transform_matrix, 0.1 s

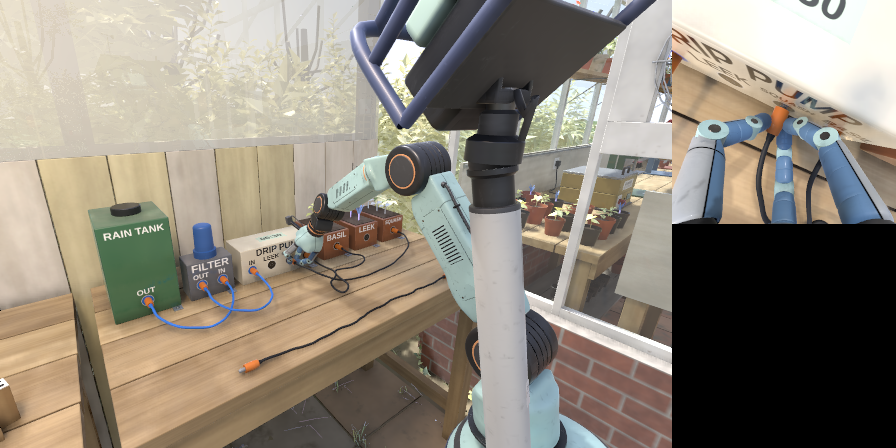R 637 -106 49, 56 1 -83, -20 -97 -15, 6, tips 0 -24 145, 6 2 147, -3 2 145. Base. Camera -129 603 527, 61 -72 -32, -76 -65 1
matrix: 0.804 -0.204 0.559 0.637 -0.254 -0.967 0.013 -0.106 0.538 -0.152 -0.829 0.049; gripper: 0.006; thumb: 0.000 -0.024 0.145; index: 0.006 0.002 0.147; middle: -0.003 0.002 0.145
base: 0.000 0.000 0.000

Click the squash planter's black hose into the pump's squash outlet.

matrix: 0.792 -0.208 0.573 0.647 -0.271 -0.962 0.025 -0.109 0.547 -0.176 -0.819 0.049; gripper: 0.045; thumb: 0.000 0.010 0.124; index: -0.035 -0.020 0.098; middle: 0.035 -0.020 0.101
